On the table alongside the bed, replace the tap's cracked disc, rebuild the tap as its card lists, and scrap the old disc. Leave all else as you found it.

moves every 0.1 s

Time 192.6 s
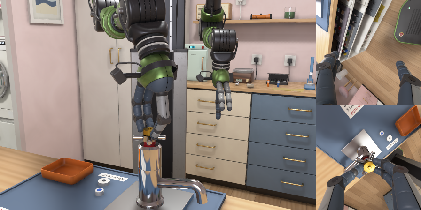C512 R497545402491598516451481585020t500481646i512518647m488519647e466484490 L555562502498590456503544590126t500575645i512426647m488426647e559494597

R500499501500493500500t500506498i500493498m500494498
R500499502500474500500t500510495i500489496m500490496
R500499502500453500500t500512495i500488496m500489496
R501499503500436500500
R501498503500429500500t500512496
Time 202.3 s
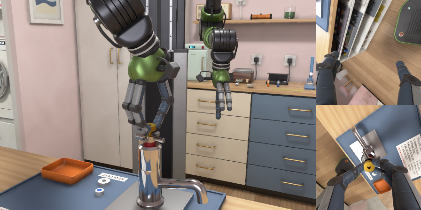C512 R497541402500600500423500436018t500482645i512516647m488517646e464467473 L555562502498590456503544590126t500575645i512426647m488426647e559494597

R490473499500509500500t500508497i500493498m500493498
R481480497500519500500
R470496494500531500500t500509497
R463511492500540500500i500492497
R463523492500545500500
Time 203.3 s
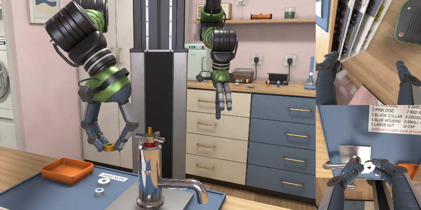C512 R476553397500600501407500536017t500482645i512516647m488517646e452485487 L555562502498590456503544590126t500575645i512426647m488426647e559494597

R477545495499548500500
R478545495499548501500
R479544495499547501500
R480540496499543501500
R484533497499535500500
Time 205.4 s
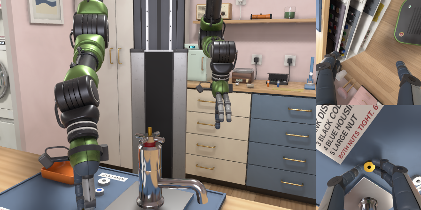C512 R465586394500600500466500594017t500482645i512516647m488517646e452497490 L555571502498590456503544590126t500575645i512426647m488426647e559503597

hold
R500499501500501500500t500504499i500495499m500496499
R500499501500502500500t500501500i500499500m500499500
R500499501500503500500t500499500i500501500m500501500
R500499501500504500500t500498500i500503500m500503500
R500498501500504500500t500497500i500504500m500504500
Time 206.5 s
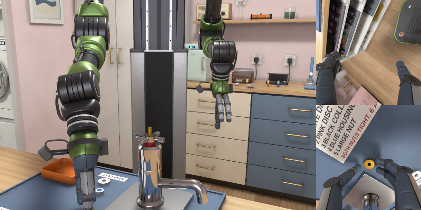C512 R465583394500600499472501596033t500475646i512525647m488525647e452499493 L555571502498590456503544590126t500575645i512426647m488426647e559503597

R500487502
hold
hold
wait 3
R500499500
hold
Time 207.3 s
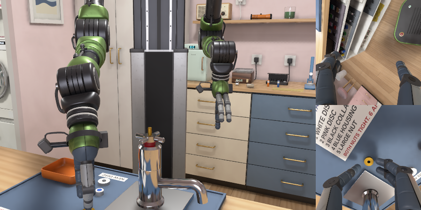C512 R465579394500600499472500596034t500474646i512525647m488525647e452500494 L555571502498590456503544590126t500575645i512426647m488426647e559503597

hold
hold
hold
Rt500493502i500507502m500507502
Rt500477505i500523504m500523504
Rt500464503i500539502m500537502
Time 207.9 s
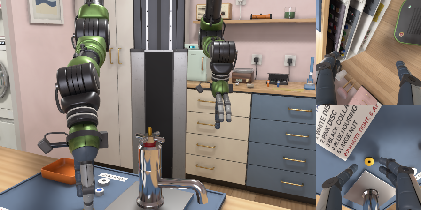C512 R465579394500600499472501596061t500460650i512538651m488538650e452500494 L555571502498590456503544590126t500575645i512426647m488426647e559503597

Rt500463499i500539498m500537499
Rt500471495i500528495m500529495
Rm500516496
hold
Ri500503499
R500497501t500504500i500496500m500496500
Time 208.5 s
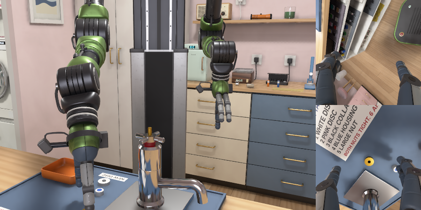C512 R465579394500600499472501596126t500425646i512573647m488573647e452500494 L555571502498590456503544590126t500575645i512426647m488426647e559503597

R500487501t500512500i500488500m500488500
R500473501t500512500i500488500m500488500
R501458501t500511499i500489499m500489499
R502447502t500511500i500489500m500489500
R504441502501499500500t500511500i500488500m500489500
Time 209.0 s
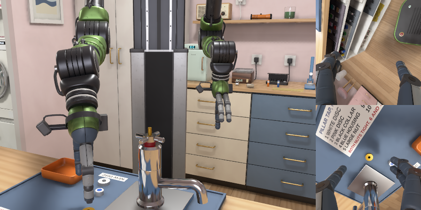C512 R465568394500600499472501596099t500441646i512557646m488557647e452502497 L555571502498590456503544590126t500575645i512426647m488426647e559503597

R506440503501496500500t500512500i500488500m500488500
R510440504501483500500t500511498i500488496m500489497
R516443505500469500500t500511494i500488492m500488493
R526454508500458500500t500512488i500487485m500487487
R535468510500453500500t500512487i500491490m500490489
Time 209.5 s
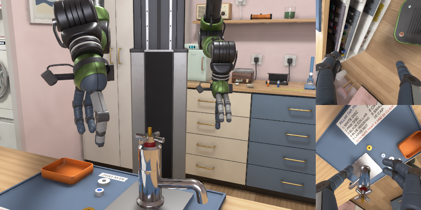C512 R470544395500600500446500584060t500459640i512536639m488537640e452501496 L555571502498590456503544590126t500575645i512426647m488426647e559503597

R537482511500451499500t500503499i500499500m500499500
R534491510500450499500t500501497i500499497m500499497
R531496509501450499500t500500499i500500499m500500499
R531498509500450500500t500504497i500497497m500497497
R532499509500452500500t500502496i500498497m500499496
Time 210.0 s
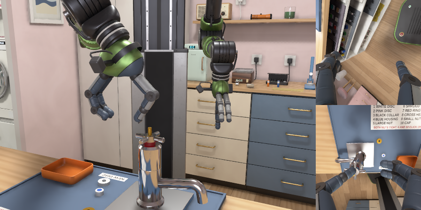C512 R485539399500600500404500529050t500465633i512532633m488533634e455495489 L555571502498590456503544590126t500575645i512426647m488426647e559503597

R532500510500456499500t500501500i500500499m500500499
R527500509500464499500t500502499i500499499m500499499
R521500507500473499500t500499500i500501500m500501500
R512500504500484500500t500502498i500499499m500498499 L499499501
R505500502500492500500t500504498i500497499m500497499
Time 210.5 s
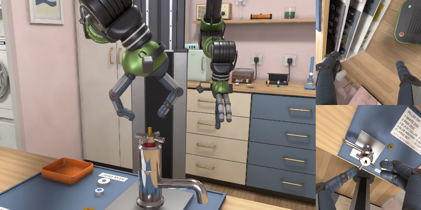C512 R495540402500600499402500482048t500467632i512531631m488532632e460489483 L555571502498590456503544590126t500575645i512426647m488426647e559503597

Rt500505498i500496499m500496499
Rt500501499i500500499m500499499
Rt500498499i500502500m500501499
Rt500497500
R500503501
R500511501
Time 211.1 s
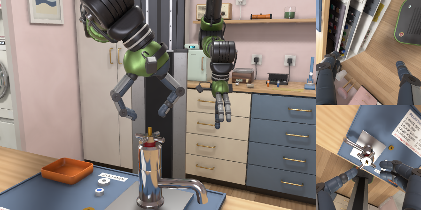C512 R496540402500600499403500477045t500468629i512531630m488531630e461489483 L555571502498590456503544590126t500575645i512426647m488426647e559503597

R500520500
R500526500
R500526501
R500522501
R500515501500500500500
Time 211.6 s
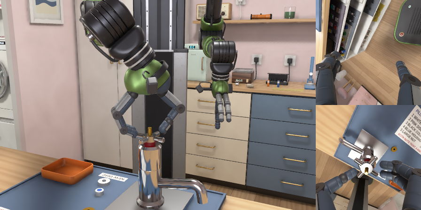C512 R496550401500600500403500477045t500468630i512531631m488531630e461488482 L555571502498590456503544590126t500575645i512426647m488426647e559503597

hold
hold
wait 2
Rt500505500i500495500m500495500
R499499502
Rt500505500i500495500m500495500
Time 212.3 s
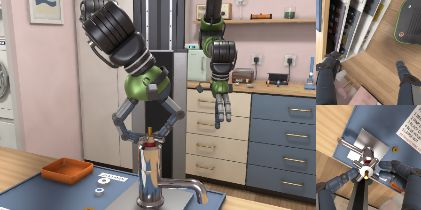C512 R496552401500600500403500477041t500470630i512529631m488529630e461488482 L555571502498590456503544590126t500575645i512426647m488426647e559503597

Rt500505500i500495500m500495500
Rt500505500i500495500m500495500
Rt500505500i500495500m500495500
Rt500501500i500499500m500499500
Rt500503498i500499499m500499499
Rt500505497i500497498m500497498
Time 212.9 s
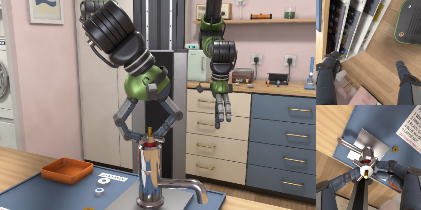C512 R496552402500600500403500477031t500475630i512524631m488523631e461488482 L555571502498590456503544590126t500575645i512426647m488426647e559503597

Rt500506497i500496498m500496498
Ri500495498
hold
R499497501m500495498
R499494501
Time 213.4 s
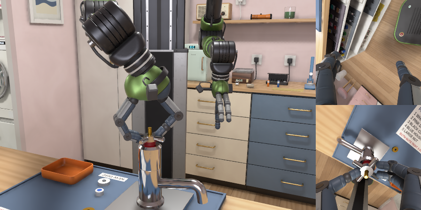C512 R496551402500600500403500477030t500477629i512524630m488523630e461488482 L555571502498590456503544590126t500575645i512426647m488426647e559503597

R499488501
R500481501
R499472501
R499464501
R490464501500502500500
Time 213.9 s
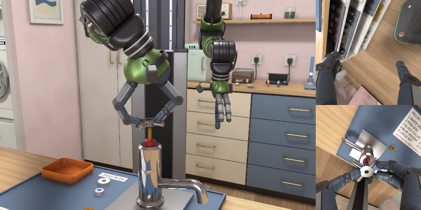C512 R496542402500600500403500477030t500477629i512524630m488523630e461488483 L555571502498590456503544590126t500575645i512426647m488426647e559503597

R476472503500507500500
R457491504500514500500
R441512505500521500500
R432531506500525500500
R430543506500527500500
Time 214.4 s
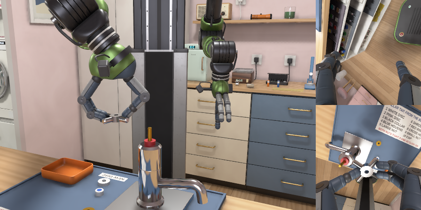C512 R476543403500600500400500501030t500477629i512524630m488523630e453495488 L555571502498590456503544590126t500575645i512426647m488426647e559503597

R432549506500527500500
R434552506500528500500
R435553506500527500500
R435553506500527500500
R434553506500527500500
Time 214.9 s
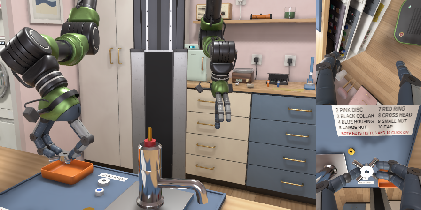C512 R449565405501600500408501540030t500477629i512524630m488523630e442502497 L555571502498590456503544590126t500575645i512426647m488426647e559503597

R434553506500527501500
R442551505499524501500
R456549504499518501500
R473542502499511501500
R487532501
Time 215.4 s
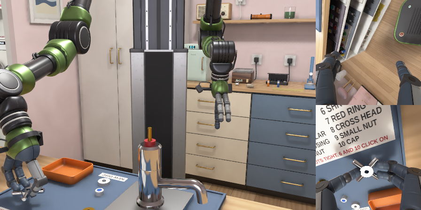C512 R429584406501600500422501563030t500477629i512524630m488523630e434501497 L555571502498590456503544590126t500575645i512426647m488426647e559503597

R496520501
R500509501
hold
hold
hold
R500499501500501500500
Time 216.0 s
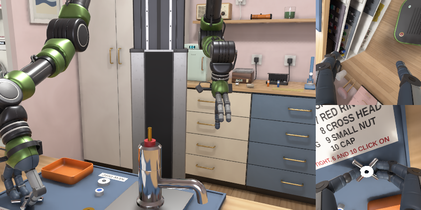C512 R428590406500600500423500564030t500477629i512524630m488523630e433500495 L555571502498590456503544590126t500575645i512426647m488426647e559503597

hold
hold
hold
R501499501500501500500t500504499i500496499m500496499
R501499501500502500500t500501500i500499500m500499500
R501499501500503500500t500499500i500501500m500501500
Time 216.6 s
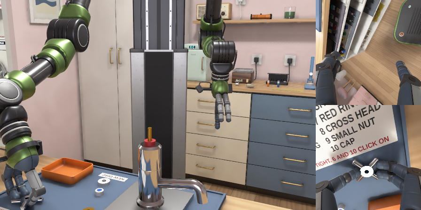C512 R428590406500600500424500565030t500476629i512524631m488523631e433500495 L555571502498590456503544590126t500575645i512426647m488426647e559503597

R500499501500503500500t500498500i500502500m500502500
R500499501500504500500t500497500i500504500m500504500
R500495501t500496500i500505500m500505500
R501485501t500494500i500506500m500506500
R503473501i500504500
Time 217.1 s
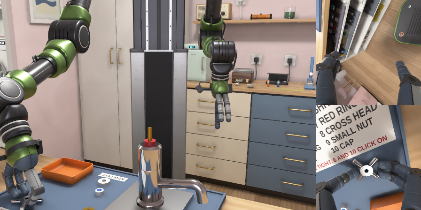C512 R428589406500600500427500569038t500472629i512528631m488528631e434501497 L555571502498590456503544590126t500575645i512426647m488426647e559503597

R515461500500499500500
R530454500500497499500
R547450498500494499500
R558451498499492499500
R564451497499491500500
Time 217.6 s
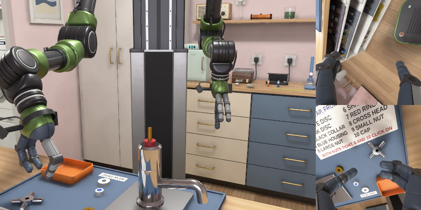C512 R441570405501600499424501565046t500468629i512531631m488531631e439505502 L555571502498590456503544590126t500575645i512426647m488426647e559503597

R567452497500491499500
R567451497500490499500
R567451496500490499500
R568452497500490499500
R568455497500491499500
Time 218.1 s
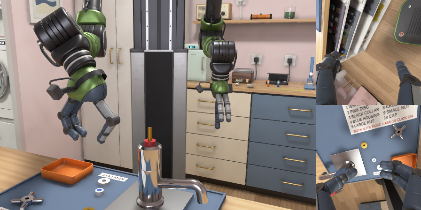C512 R469551404501600499416502554046t500468629i512531631m488531631e449504500 L555571502498590456503544590126t500575645i512426647m488426647e559503597

R569463497500491499500
R566473497499491499500
R557484497499493499500
R543492498499495499500
R525497500500497499500
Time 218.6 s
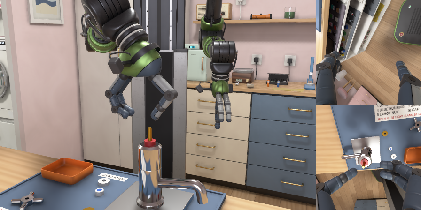C512 R493540402502600499410503544046t500468629i512531631m488531631e459499494 L555571502498590456503544590126t500575645i512426647m488426647e559503597

hold
R502499501
hold
hold
hold
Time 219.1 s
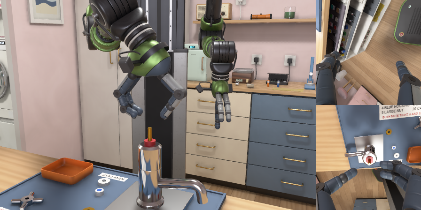C512 R497540402503600499410503542046t500468629i512531631m488531631e460498493 L555571502498590456503544590126t500575645i512426647m488426647e559503597

R500509501t500505500i500495500m500492500
R500519501m500490500
R500530502t500505500i500495500m500495500
R500534501t500505500i500495500m500495500
R500531501t500505500i500495500
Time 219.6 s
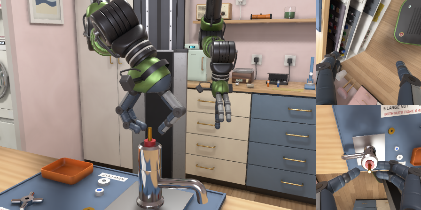C512 R497549402503600499410503542032t500475629i512525631m488523631e460499494 L555571502498590456503544590126t500575645i512426647m488426647e559503597

R500523501t500501500i500499500m500499500
R500513502t500503499i500497499m500497499
Rt500501500i500499500m500499500
Rt500503499i500497499m500497499
Rt500499500i500500501m500501500
Rt500500501i500499500m500501500
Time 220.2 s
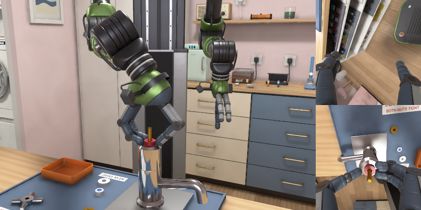C512 R498554402503600499410503542026t500478629i512521630m488521630e460499494 L555571502498590456503544590126t500575645i512426647m488426647e559503597

hold
Rt500504500i500495500m500496500
Rt500505500
Rt500505500
Rt500501500i500495500m500495500
R499500501i500500501m500500501
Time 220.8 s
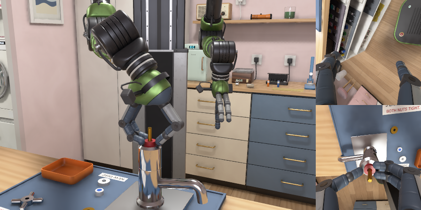C512 R498554402503600499410503542019t500481630i512517631m488517631e460499494 L555571502498590456503544590126t500575645i512426647m488426647e559503597

Rt500503498i500499499m500499499
Rt500506497i500498498m500498498
hold
Ri500497499m500497499
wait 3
R500499501
hold
R500498500
hold
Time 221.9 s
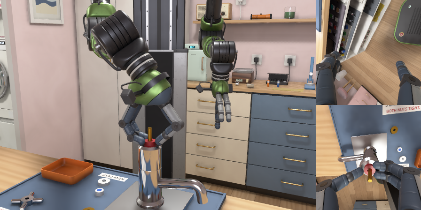C512 R498554402503600499410503542019t500482629i512517631m488518631e460499494 L555571502498590456503544590126t500575645i512426647m488426647e559503597

Rm500496498
R500498501i500496499
R500497501
R500495501
R500492501
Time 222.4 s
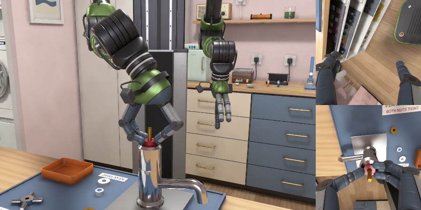C512 R498554402503600499410503542016t500484628i512516631m488517630e460499494 L555571502498590456503544590126t500575645i512426647m488426647e559503597

R500489501i500497498
R500486501
R500482501
R500473501
R499464501
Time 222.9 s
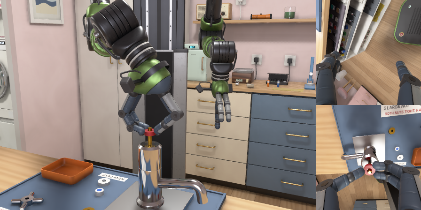C512 R498548402503600499410503542016t500484628i512517631m488517630e460499494 L555571502498590456503544590126t500575645i512426647m488426647e559503597

R494459502
R484464503
R467486506
R451513508
R445541510
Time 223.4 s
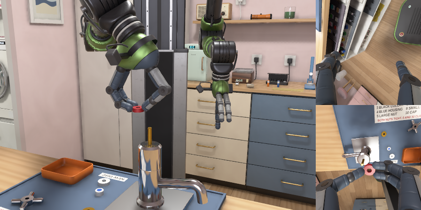C512 R492537402503600498410503542016t500484628i512516630m488517630e456500495 L555571502498590456503544590126t500575645i512426647m488426647e559503597

R447558509
R454569509
R458573508
R460575507
R461574507
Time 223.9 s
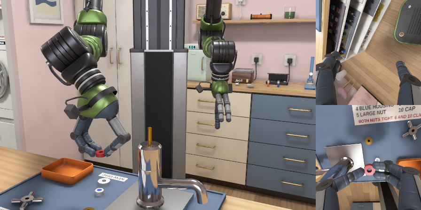C512 R469565406503600499410503542016t500484628i512516630m488517630e448504500 L555571502498590456503544590126t500575645i512426647m488426647e559503597

R469567506
R478558505
R488543503
R495530502
R499515501
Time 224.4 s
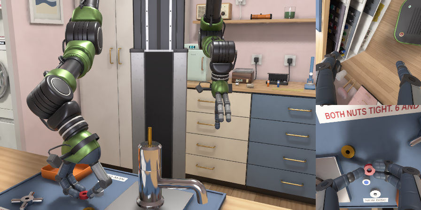C512 R460588407503600499409503542016t500484628i512516630m488517630e445501496 L555571502498590456503544590126t500575645i512426647m488426647e559503597

hold
hold
hold
R500499501500501500500t500502499m500497499
R500499500500503500500t500501500i500499500m500499500
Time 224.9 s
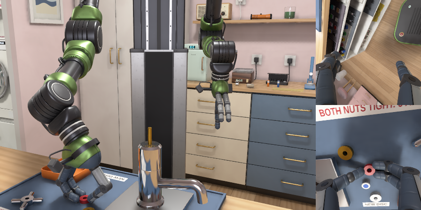C512 R461590408503600499410503543016t500484628i512516630m488517630e445501495 L555571502498590456503544590126t500575645i512426647m488426647e559503597

Rt500499500i500501500m500501500
R500499501500504500500t500498500i500502500m500502500
R500498501500504500500t500496500i500504500m500504500
R500495501500504500500
R500487501m500502500
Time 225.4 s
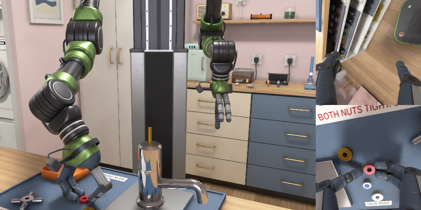C512 R461590407503600499412503547023t500480629i512520631m488520630e445502497 L555571502498590456503544590126t500575645i512426647m488426647e559503597

R500479501t500498500
R500474502t500499501
R499474501t500499501
R500481502
hold
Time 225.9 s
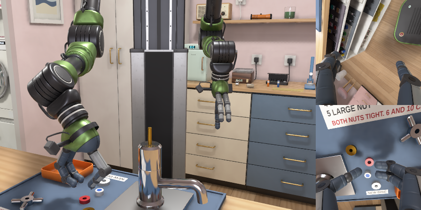C512 R461580408503600499412503548025t500478630i512521631m488521631e445504501 L555571502498590456503544590126t500575645i512426647m488426647e559503597

R500496501
hold
hold
Rt500497502i500502502m500502502
Rt500486511i500513511m500513511
Rt500467517i500533517m500533517
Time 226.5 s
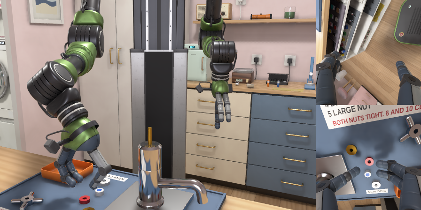C512 R461580408503600499412503548041t500470637i512528638m488528638e445505501 L555571502498590456503544590126t500575645i512426647m488426647e559503597

Rt500456514i500541514m500541514
Rt500462506i500536506m500536506
Rt500478499i500520500m500520500
Rt500490498i500512498m500512498
hold
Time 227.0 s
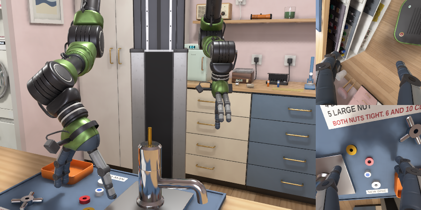C512 R461580407503600499412503548126t500426646i512571647m488571647e445505501 L555571502498590456503544590126t500575645i512426647m488426647e559503597

hold
R505489500500503500500t500508500i500492500m500492500
R512478499500506501500t500512500i500489500m500488500
R522462497500510501500i500490499m500489499
R529450497500514501500t500510499i500491499m500490499
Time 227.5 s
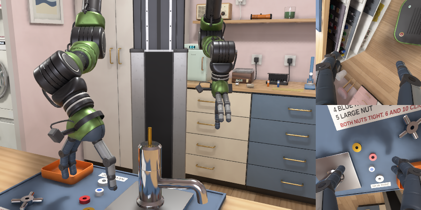C512 R465572407502600499416502554108t500436646i512561647m488561647e447506502 L555571502498590456503544590126t500575645i512426647m488426647e559503597

R534440496500517500500t500510499i500490499m500489499
R537435496501519500500t500511500i500488500m500488500
R540434495501519500500t500512500i500488500m500487500
R544437494501520501500t500512500i500487500m500487500
R549447493501520501500t500511500i500489500m500494500
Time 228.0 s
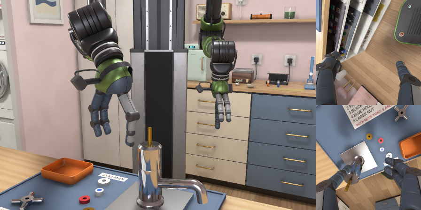C512 R479549405501600499431501573076t500452646i512546646m488544646e453505503 L555571502498590456503544590126t500575645i512426647m488426647e559503597

R552459493501519501500t500505500i500495500m500495500
R547475494501515500500t500505500i500497500
R537487496500511500500i500498500m500497500
R522495498
Rt500503500i500497500m500497500
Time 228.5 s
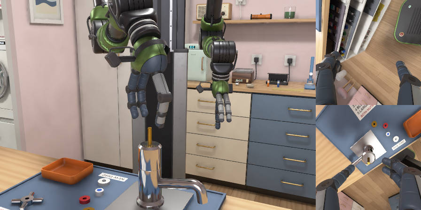C512 R497538402500600500448500586062t500460646i512539647m488539646e462501498 L555571502498590456503544590126t500575645i512426647m488426647e559503597

R502499500500501500500t500501500i500499500m500500501
hold
Rt500499500i500501500m500501500
hold
R500506501
R500518501
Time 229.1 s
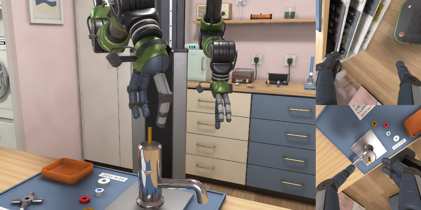C512 R497538401500600500449500586062t500460646i512539646m488539647e463500497 L555571502498590456503544590126t500575645i512426647m488426647e559503597

R499532502
R499543501
R499543501
R499537501
R500524501
